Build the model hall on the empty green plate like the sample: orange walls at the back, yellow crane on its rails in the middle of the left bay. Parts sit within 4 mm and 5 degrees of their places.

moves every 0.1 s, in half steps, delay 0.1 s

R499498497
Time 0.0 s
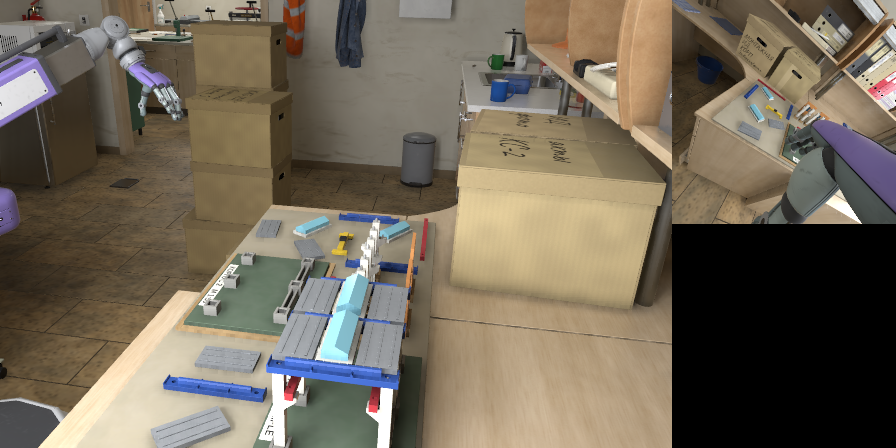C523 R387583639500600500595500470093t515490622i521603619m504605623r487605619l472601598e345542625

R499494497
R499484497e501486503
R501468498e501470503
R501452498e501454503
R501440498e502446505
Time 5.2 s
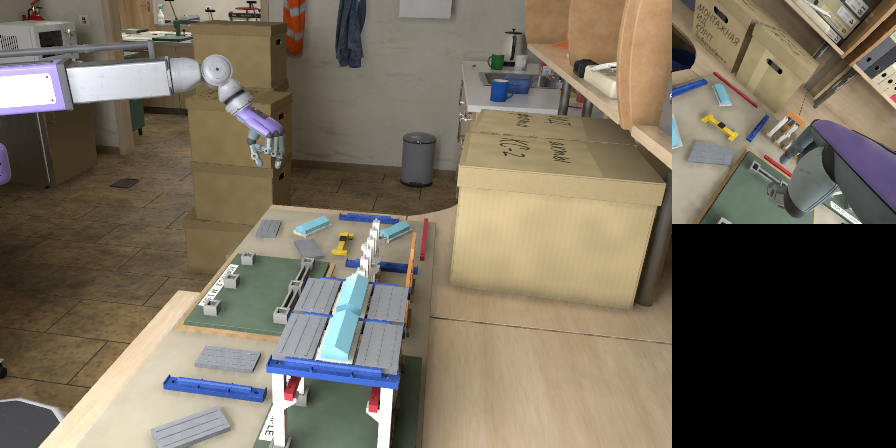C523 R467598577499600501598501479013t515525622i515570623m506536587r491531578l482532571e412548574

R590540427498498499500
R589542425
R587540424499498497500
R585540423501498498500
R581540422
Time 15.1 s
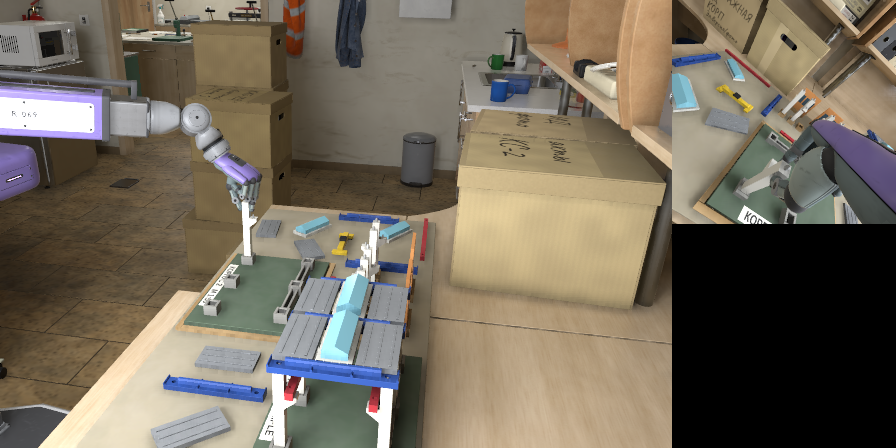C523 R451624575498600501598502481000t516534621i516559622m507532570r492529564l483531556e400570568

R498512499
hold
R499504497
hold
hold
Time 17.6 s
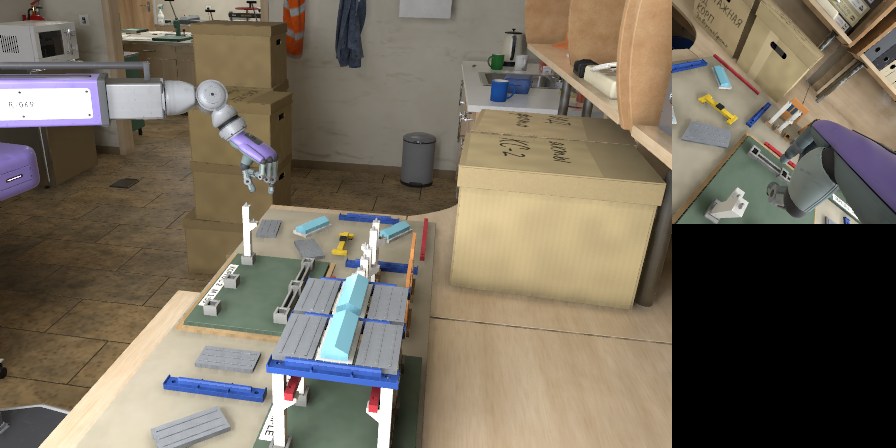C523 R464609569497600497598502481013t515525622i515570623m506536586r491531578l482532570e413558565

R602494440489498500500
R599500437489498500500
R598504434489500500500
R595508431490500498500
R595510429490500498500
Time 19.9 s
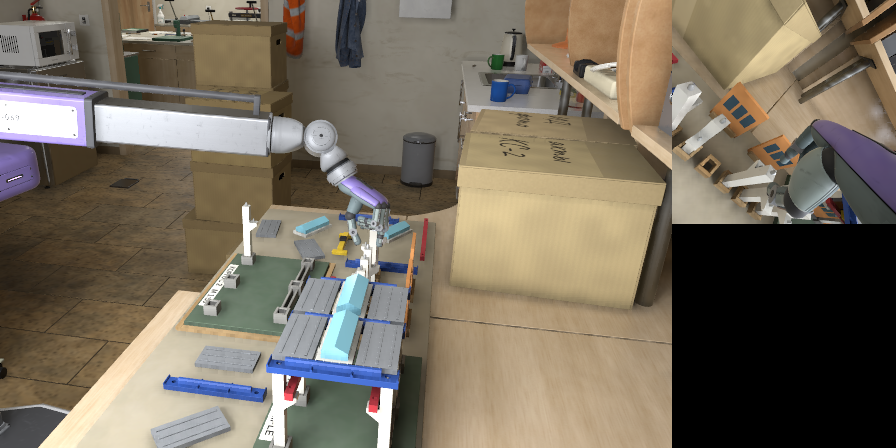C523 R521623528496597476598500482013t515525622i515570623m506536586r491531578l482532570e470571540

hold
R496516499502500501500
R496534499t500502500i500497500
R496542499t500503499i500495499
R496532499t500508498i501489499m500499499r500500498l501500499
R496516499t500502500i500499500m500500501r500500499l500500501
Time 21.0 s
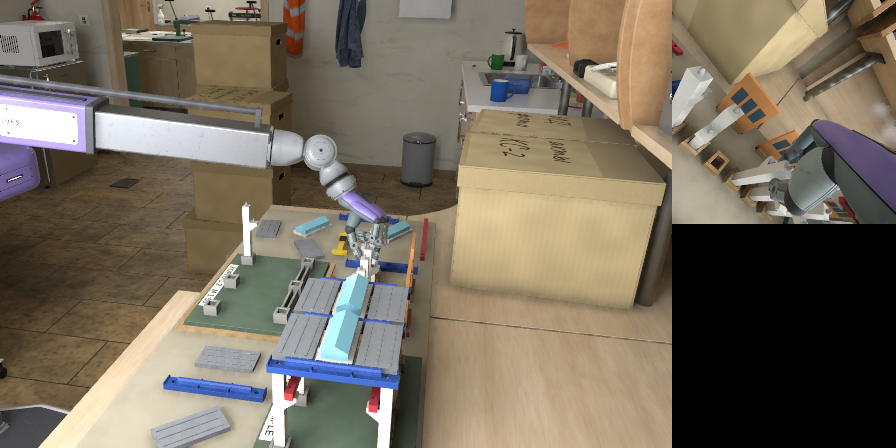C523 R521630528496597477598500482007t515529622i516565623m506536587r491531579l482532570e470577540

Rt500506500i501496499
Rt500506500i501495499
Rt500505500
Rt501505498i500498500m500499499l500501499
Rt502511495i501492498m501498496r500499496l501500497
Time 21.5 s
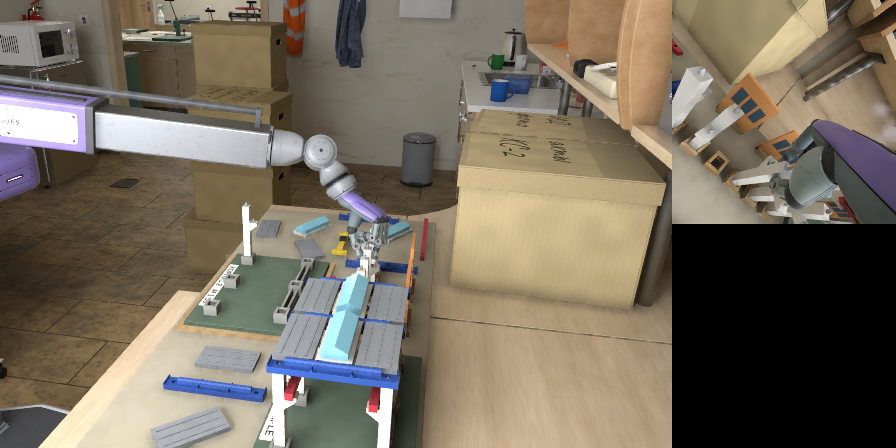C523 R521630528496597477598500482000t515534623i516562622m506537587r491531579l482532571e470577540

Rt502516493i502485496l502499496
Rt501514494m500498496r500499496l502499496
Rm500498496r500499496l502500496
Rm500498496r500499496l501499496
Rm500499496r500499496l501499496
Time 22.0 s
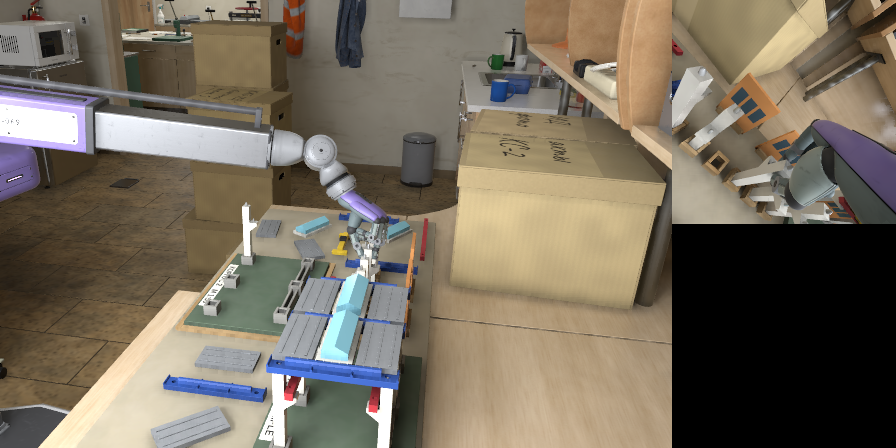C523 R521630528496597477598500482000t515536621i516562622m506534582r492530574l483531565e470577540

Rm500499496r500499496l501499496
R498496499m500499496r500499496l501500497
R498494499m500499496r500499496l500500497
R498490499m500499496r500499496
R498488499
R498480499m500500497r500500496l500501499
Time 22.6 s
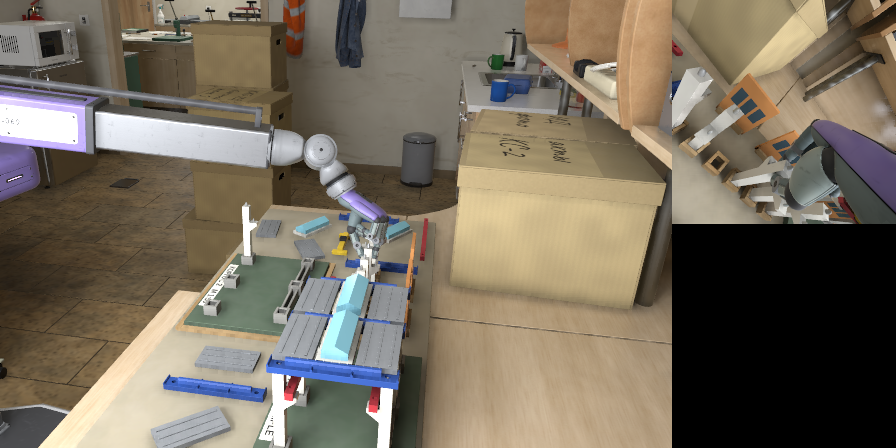C523 R521630528496597476598500482000t515536621i516562622m507532575r492528568l483530559e470577540

R496468499
R489454500
R476446506m500501497r500500497l501500500
R452450518
R423460528
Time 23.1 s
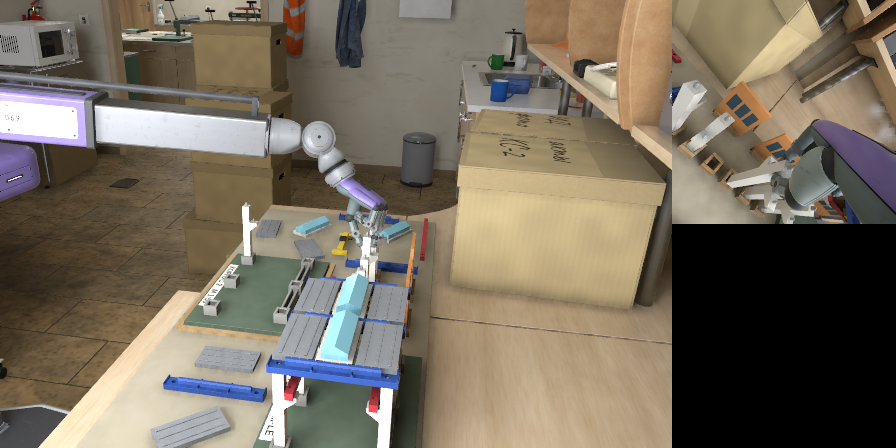C523 R519622528496597477598500482000t515536621i516562622m507532572r492528565l483531557e468570540

R398472536
R387478538
R385482538
R383486532
R379490531
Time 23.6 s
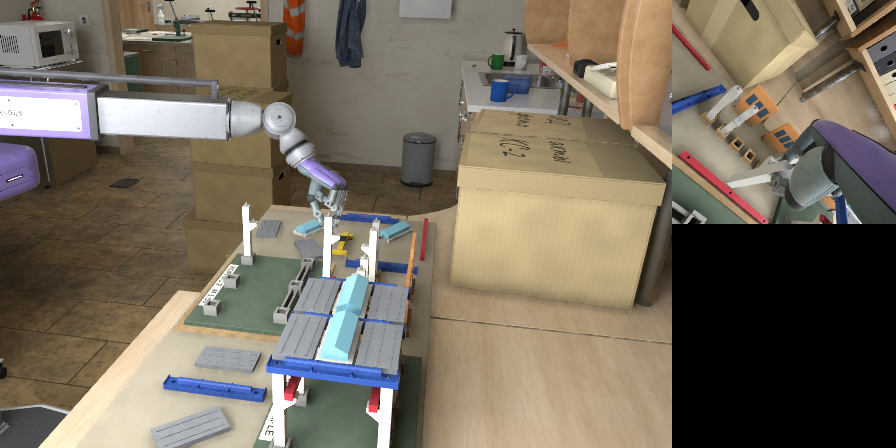C523 R497616537496597476598500482000t515536621i516562622m507533570r492528564l483531556e446565547

R379490527
R379492525
R380494523
R380500518
R380504516
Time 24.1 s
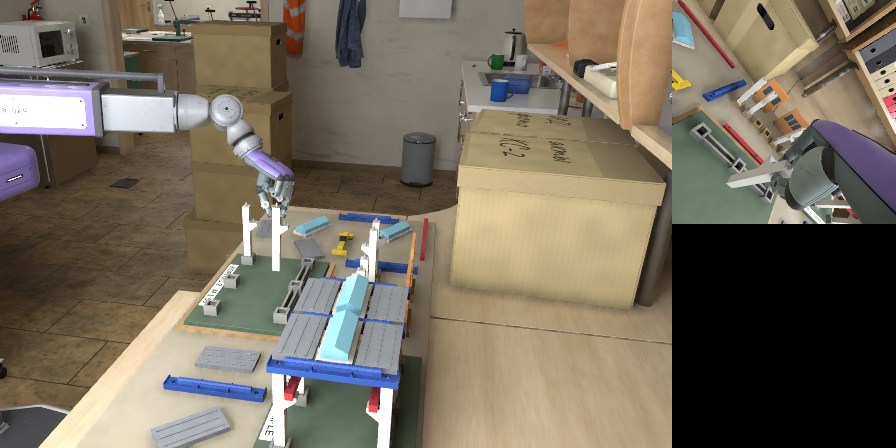C523 R469614543496597476598499482000t515536621i516562622m507533570r492528564l483531556e418563552

R393508511
R414512508
R443516504
R470518501
R489514500
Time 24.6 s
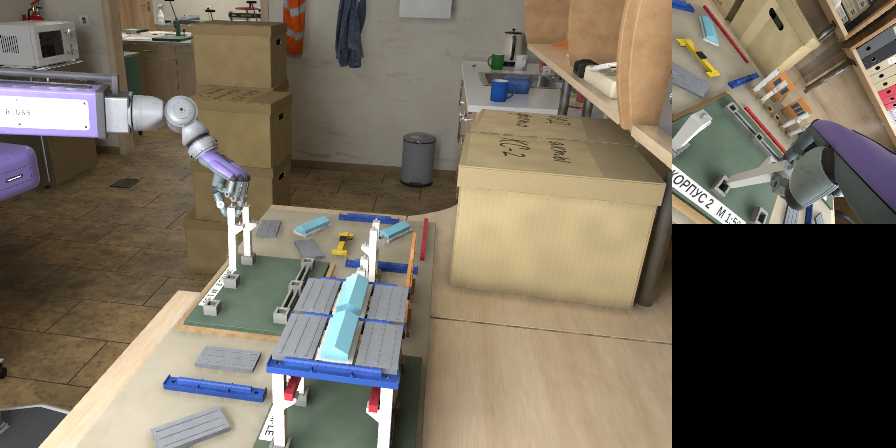C523 R446616546496597476598500482000t515536621i516562622m507533570r492528564l483531556e396565554

hold
hold
hold
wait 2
R499500497
hold
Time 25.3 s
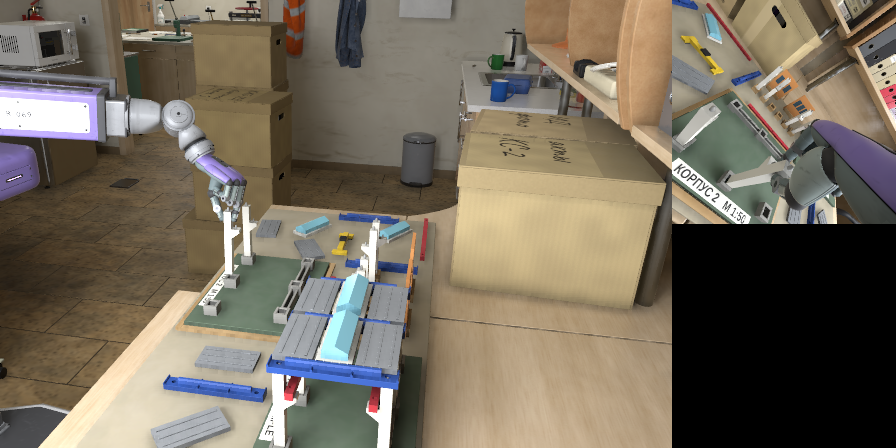C523 R445618546496597476598500482000t515536621i516562622m507533570r492528564l483531556e395566554

R499500497
hold
Rt502513495r500501498
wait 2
R498502499501502498500
R498508499500504496500
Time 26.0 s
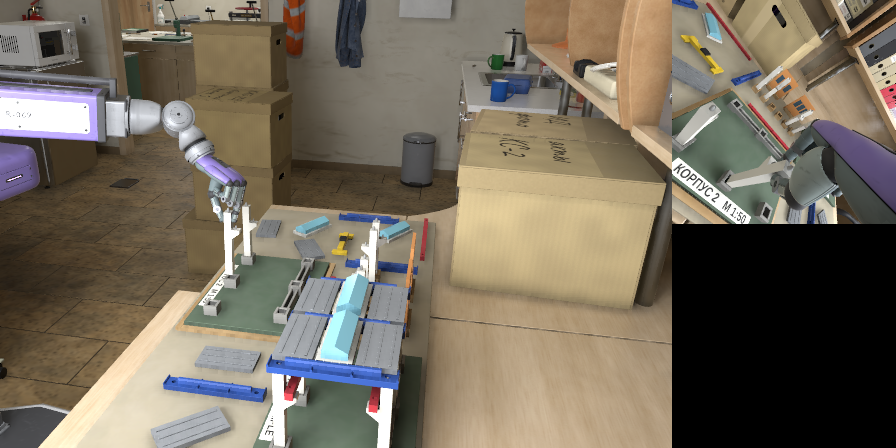C523 R445619546496597476598500482000t515536621i516561622m507533570r492529564l483531556e395566554

R498512499500504494500
R499512497
R499510497
R499510497
R498510499
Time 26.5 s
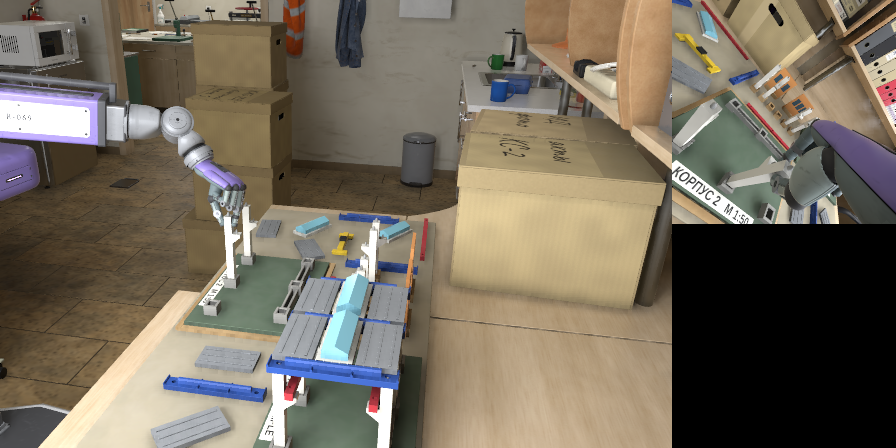C523 R445621546498597477598497480000t515536621i516561622m507533570r492529564l483531556e394569554

R498512499
R498512499
R499510497
R499510497
R498510499
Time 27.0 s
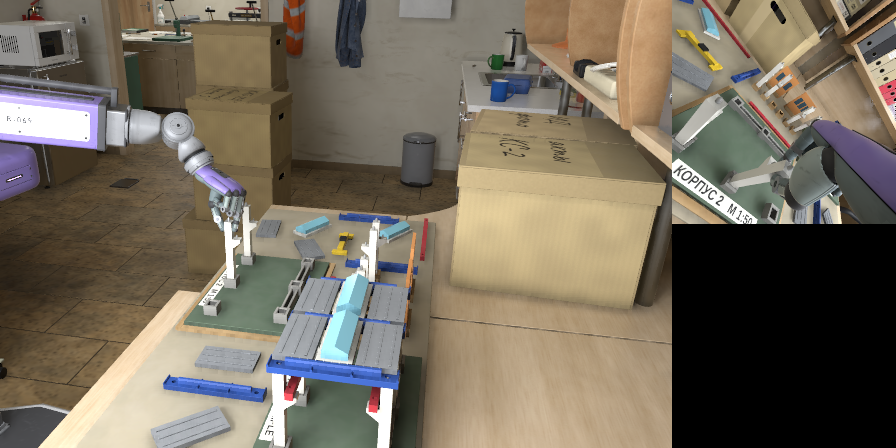C523 R445625546498597477598497480000t515536621i516561622m507533570r492529564l483531556e394572554

R498510499
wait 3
Rt501506498i501492498r500500499
Rt499500500i499500500r500501500l499500500
Rt500499500i500501500r499500500l499500500
Ri500501500r500500499l501500500
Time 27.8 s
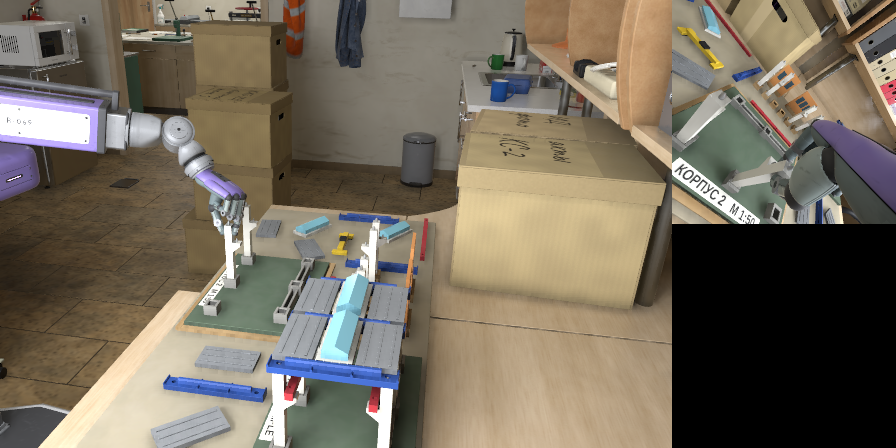C523 R445626546498597477598497480000t515534622i516563622m507533570r493529564l483531556e394573554

Rt500499500r500499500l501500500
Ri500501500
Rt501495500i500505500m500500501r500500501l500500501
Rt500493500i499507500m500502505r499501505l500500506
Ri499505500m500501510r499501506l500499507
Ri500502500m500502512r499500504l500501507
R498486499t500499500i500499500m500501507r499502507l500501505
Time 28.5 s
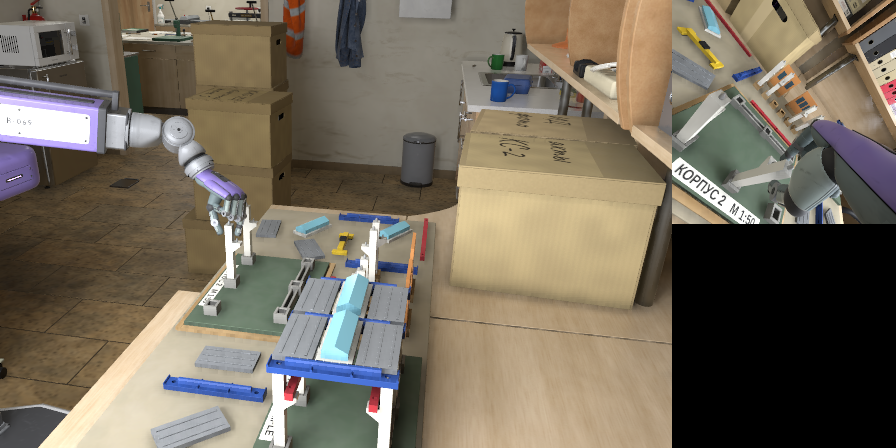C523 R445626546498597477598497480010t515527622i515569623m507534577r492529570l483530561e394573554

R499464497m500502504r500502507
R506442496t500498500i500501500m500501503r500502506l500500505
R520428493502500501500m499501503l500501506
R544428487504500500500
R571438478507498498500m500501502
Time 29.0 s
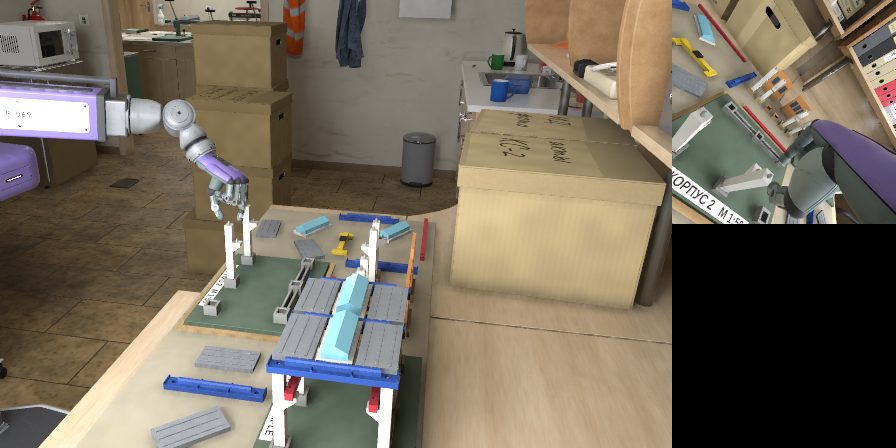C523 R448616546498597478598498480013t515525622i515570623m506536585r492531578l482531569e395566554

R594456467509498499500m500500502
R605472461509498499500
R610484454509500499500m500500501
R608490447510500497500
R606496442510500497500
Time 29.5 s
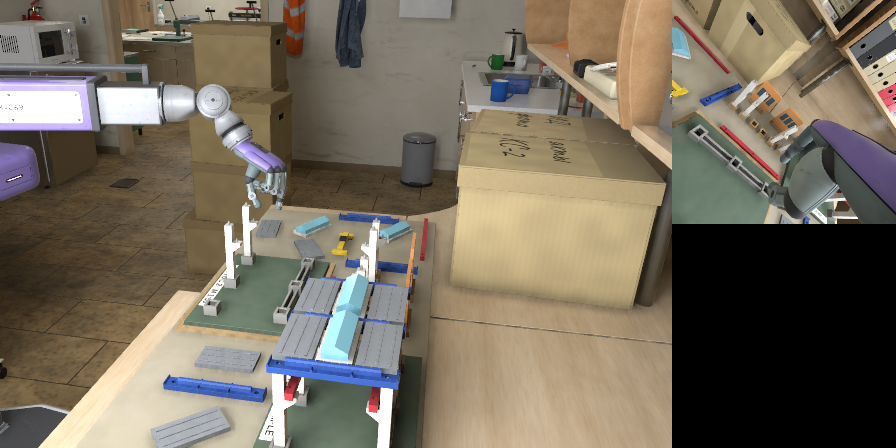C523 R471608538498599484598499481013t515525622i515570623m506536587r492532578l482532570e416558546

R603502438510498497500
R600508435510498497500
R595512431510498497500
R591516425510500497500
R587520422510500497500
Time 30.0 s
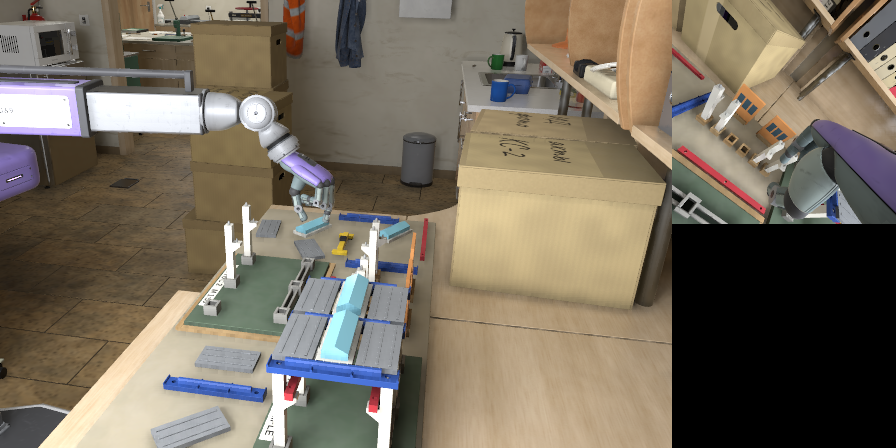C523 R496609523499600492598500482013t515525622i515570623m506536587r492532578l482532570e441558530

R583526422510498497500
R577534420507498498500
R563540430507498498500
R543542448
R525536469503500497500
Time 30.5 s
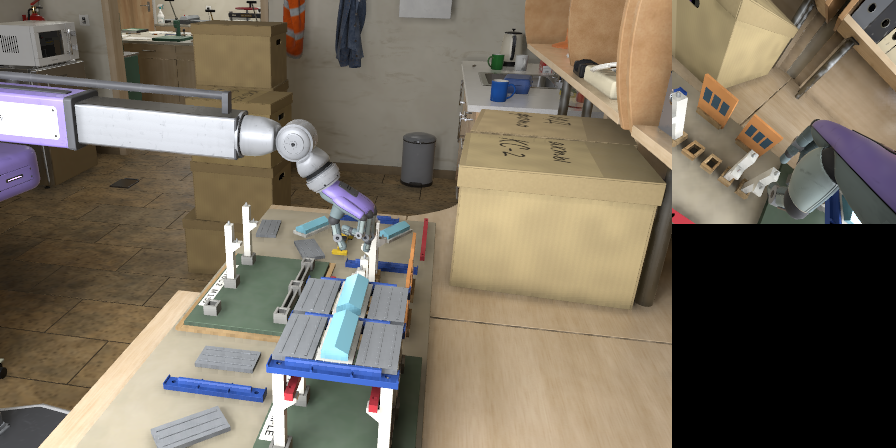C523 R514617506499600499599501484013t515525622i515570623m506536587r492532578l482532570e460564511

R508528484
R500518494
hold
hold
hold
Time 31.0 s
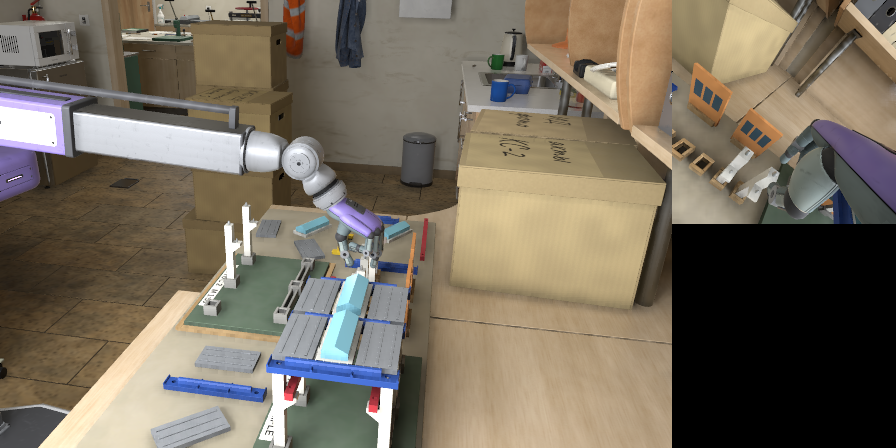C523 R517623503500600500599500483013t515525622i515570623m506536587r492532578l482532570e464570507

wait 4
R496496500
hold
hold
hold
R499518497
R499536497501500503500t500501500i499503500
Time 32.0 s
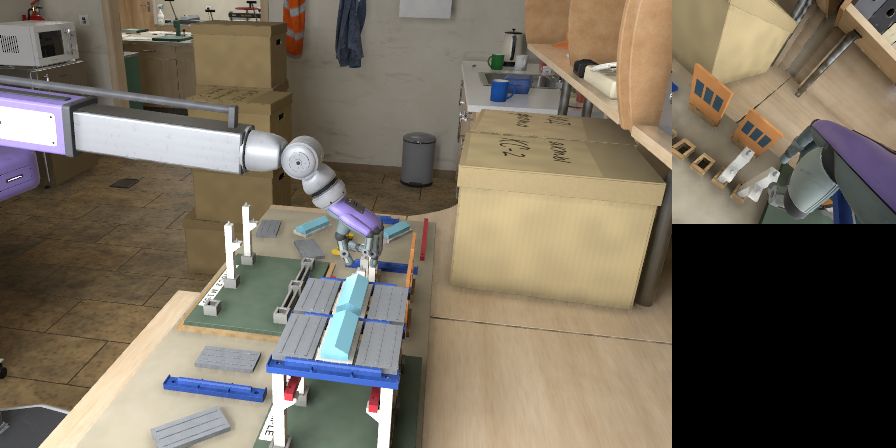C523 R516623503500600500599500483013t515525622i515570623m506536587r492532578l482532570e463570507

R497540497t500504500i499499500
R496530499i500499500
R496514499
Rt500501500i500498500
R498498499
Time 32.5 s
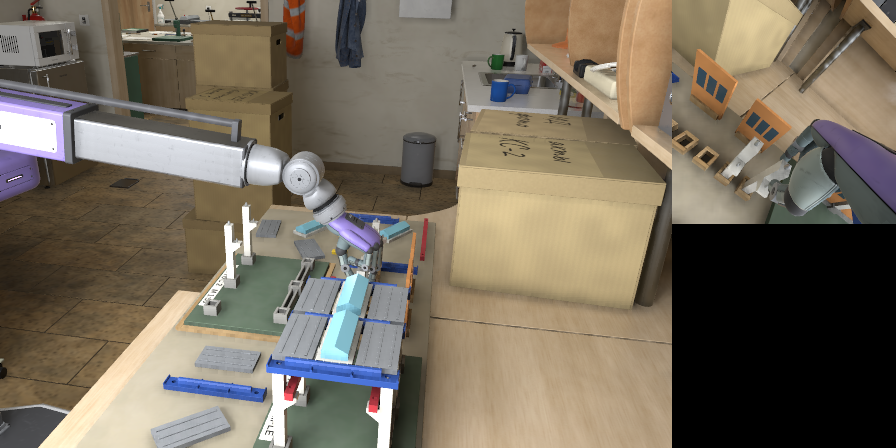C523 R516630503499600501599501483009t515529622i515570623m506536587r492532578l482532570e464576507

Rt500502500
Rt500504500i500498500
hold
Rt500504500i500498500
Rt500504500i500498500
Ri500498500
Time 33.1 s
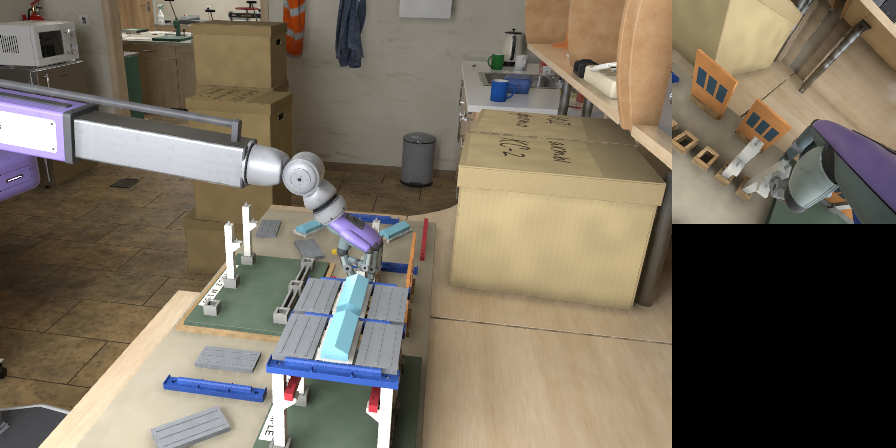C523 R516630503499600501599501483004t515533622i515567623m506536587r492532578l482532570e464577507

Rt500503500i501497500
Rt500503500i501496499
Rt500503500i501495499
Rt500503498
Rt501509496i501491498m500499496r500499496l501500498
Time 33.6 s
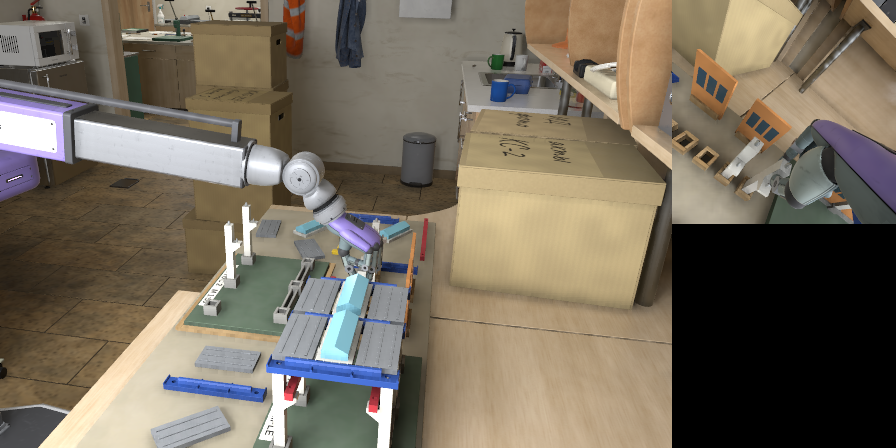C523 R516630503499600501599501483000t515535622i516564622m506536587r492532578l482532570e464577507

Rt502515493i502485496m500498496l501499496
Rt502515494i502484496m500498496r500499496l502499496
Rm500498496r500499496l502499496
Rm500498496r500499496l501500496
Rm500499496r500499496l501499496
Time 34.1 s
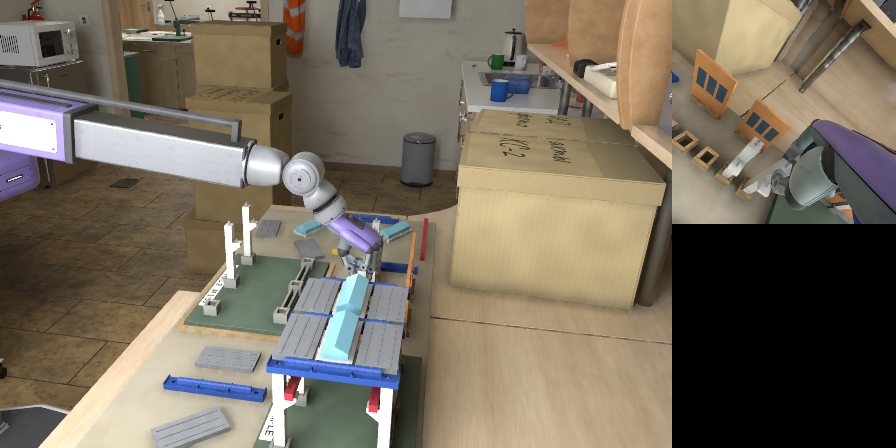C523 R516630503499600501599501483000t515537621i516562622m506534581r492530574l484531565e464577507

Rm500499496r500499496l501499496
Rm500499496r500499496l501500497
R498496499m500499496r500499496
R498494499m500499496r500499496l500501498
R498492499m500499496r500499496
R498488499
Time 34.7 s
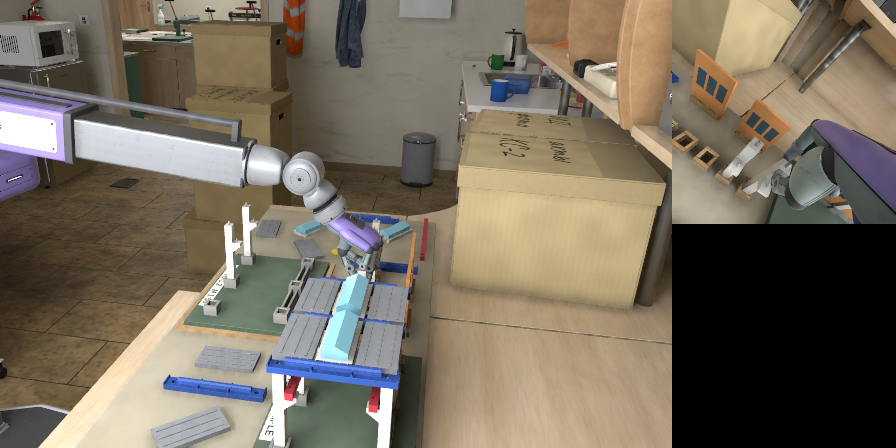C523 R516630503499600501599501483000t515537621i516562622m507532575r492529568l484530559e464576507

R498480499m500500497r500500497l500500499
R496468499
R490456498
R478446500m500501498r500501497
R455446506
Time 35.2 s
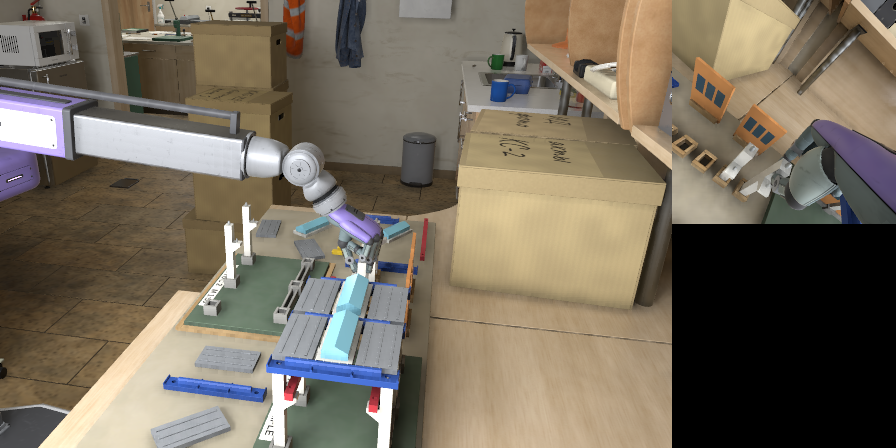C523 R516625503499600501599501483000t515537621i516562622m507532571r492528565l483531557e464572507

R424454514
R399466517500502500500
R388476519
R386484519
R386492519498500499500
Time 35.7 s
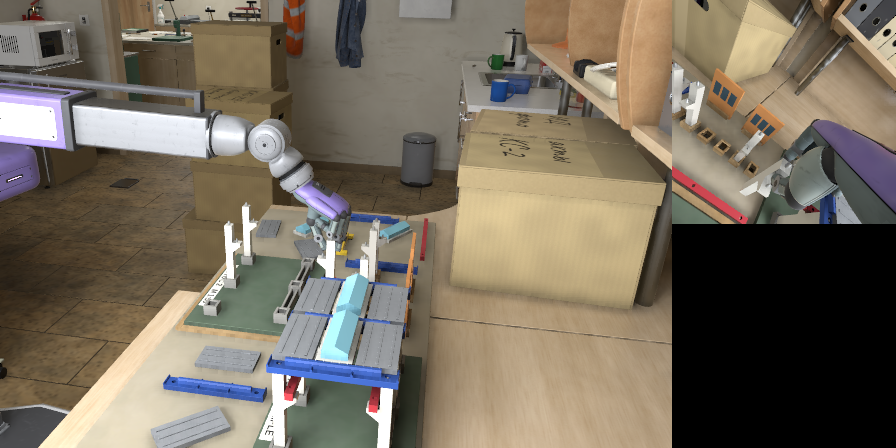C523 R499615506499600500598501482000t515537621i516562622m507533570r492529564l483531556e446564511

R400500515
R420508512500500500500
R448516506
R473518503
R489516500
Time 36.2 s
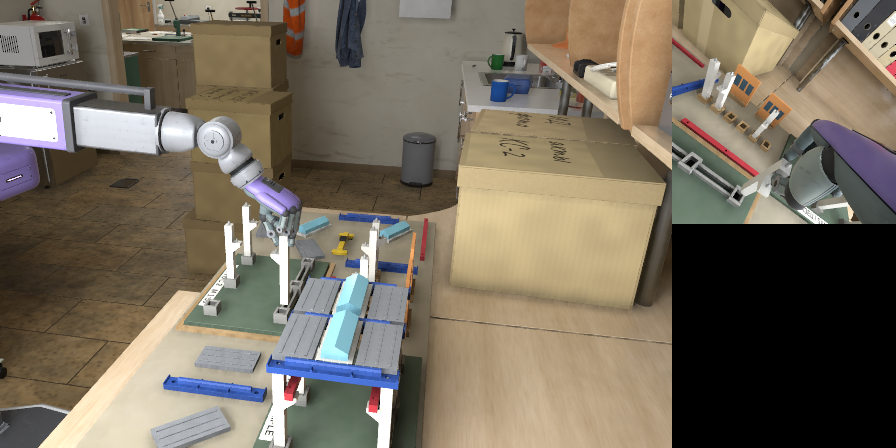C523 R478616510500600500598500482000t515537621i516562622m507533570r492529564l483531556e425565515

hold
hold
hold
hold
R499502497501502498500
R499508497
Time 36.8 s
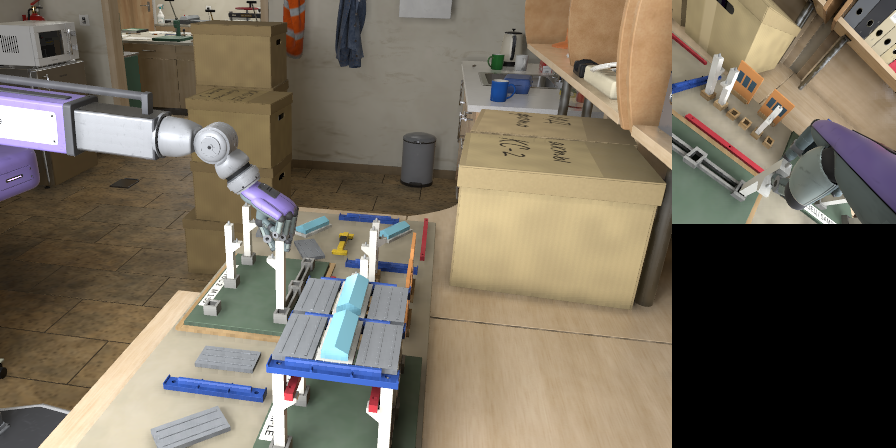C523 R477619510500600500598500482000t515537621i516562622m507533570r492529564l483531556e424566515

R499510497503504497500
R499510497
R499510497
R498512499
R498512499
